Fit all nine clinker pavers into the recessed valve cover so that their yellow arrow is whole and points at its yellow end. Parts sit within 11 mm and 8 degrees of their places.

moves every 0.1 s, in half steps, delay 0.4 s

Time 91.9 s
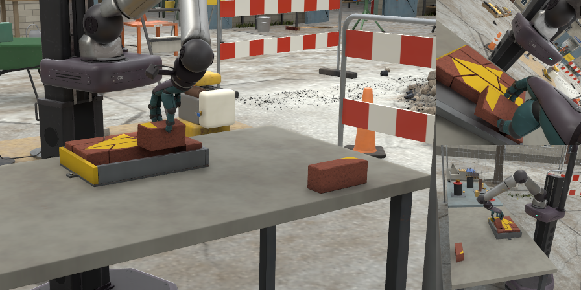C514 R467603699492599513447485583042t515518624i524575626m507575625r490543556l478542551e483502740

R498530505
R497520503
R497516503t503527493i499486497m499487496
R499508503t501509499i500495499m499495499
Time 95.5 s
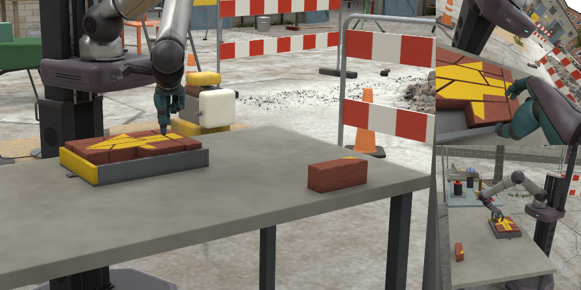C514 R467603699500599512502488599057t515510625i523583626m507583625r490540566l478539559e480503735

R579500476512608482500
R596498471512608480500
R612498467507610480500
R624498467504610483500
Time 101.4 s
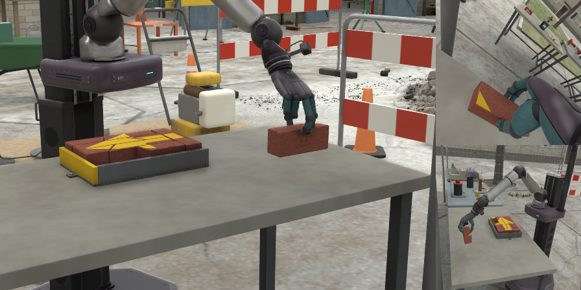C514 R546597669499600503555503416042t515518625i523575626m506575625r490542556l478542551e474495736

R338494520
R340494519506500504500
R339494517
R339496517506500504500
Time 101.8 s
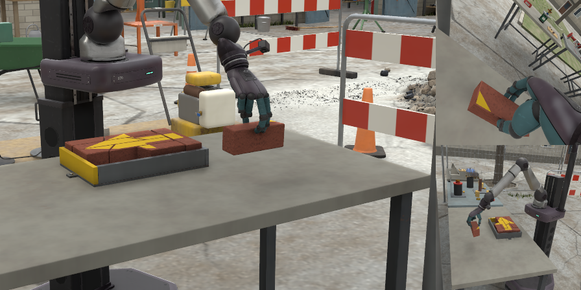C514 R519597672497600505555506416042t515518625i523575626m506575625r490542556l478542551e461483737

R338494518506500504500
R338494520506500504500
R338494520506500504500
R340496519
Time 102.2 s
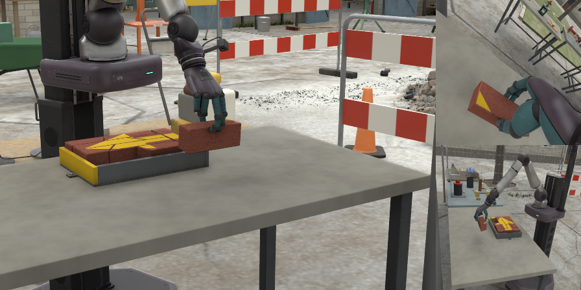C514 R493597675495600508554509417042t515518625i523575626m506575625r490542556l478542551e445475736

R346496517505500502500
R358498516505500502500
R387506514
R420512510
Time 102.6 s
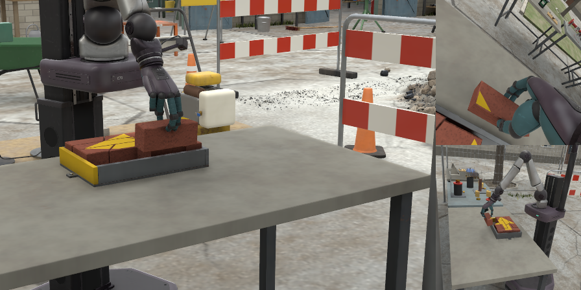C514 R467597678493599511554513417042t515518625i523575626m506575625r490542556l478542551e425470736

R457512506
hold
R494498502501502502500
hold
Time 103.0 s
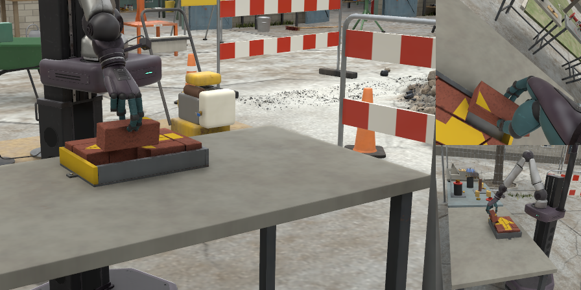C514 R445598681492599513554515417042t515518625i523575626m506575625r490542556l478542551e404470738

hold
hold
hold
hold
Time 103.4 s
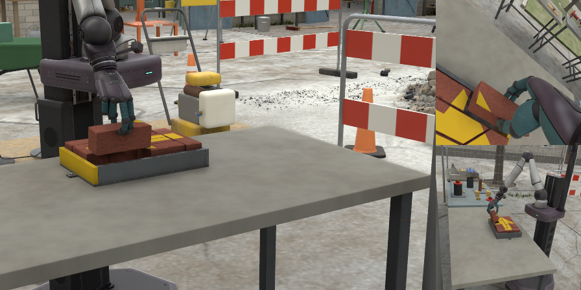C514 R441599681492599514554516417042t515518625i523575626m506575625r490542556l478542551e400471737

hold
hold
R501494502
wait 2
R500498504
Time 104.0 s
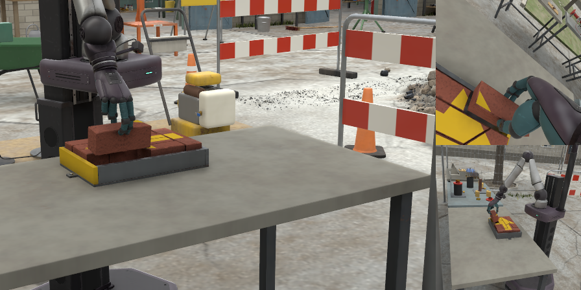C514 R441599681492599514553516417042t515518625i523575626m506575625r490542556l478542551e401471737

R500504504
R500516506
R500526504
R499536503
R499542503
R499542503
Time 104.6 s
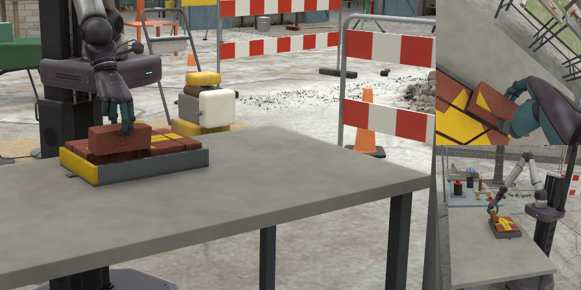C514 R441600681492599514553516417042t515518625i523575626m506575625r490542556l478542551e401471737

R498542505
R498534505
R496528506
R498518505e521512483
